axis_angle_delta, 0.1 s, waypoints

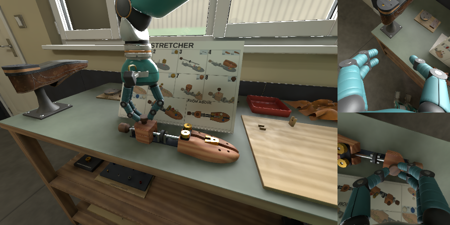R 525 19 80, -1 0 -100, 15 99 0, 17, tips 0 -18 145, 12 16 146, -12 16 146. L 506 349 259, 60 16 -78, 26 -97 0, 69, tips 0 44 145, 12 -43 147, -12 -43 147. Base. Head -7 28. Camera 197 -11 255, 88 -11 -46, -12 -99 0

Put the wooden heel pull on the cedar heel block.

right position: 0.1 -0.1 -0.2; rotation: -0.52 0.49 0.70 0.1; gripper: 3.1; thumb: 0.0 -0.6 0.0; index: 0.0 0.7 0.0; middle: 0.0 0.7 0.0
left position: 0.0 0.0 0.0; gripper: 7.0; thumb: 0.0 0.0 0.0; index: 0.0 0.0 0.0; middle: 0.0 0.0 0.0
base: 0.0 0.0 0.0
head: 0.8 0.0
